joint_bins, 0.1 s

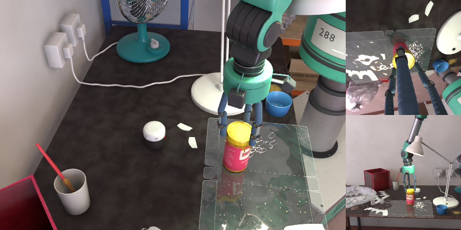R joints -7 22 35 97 0 31 12, 625 73 134, -8 -1 -100, -9 -100 2, 70. Torso joints 148. Camera 1130 454 756, -44 -58 -68, -79 61 0

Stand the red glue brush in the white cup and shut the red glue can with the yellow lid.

129 127 129 129 132 125 124 121 128
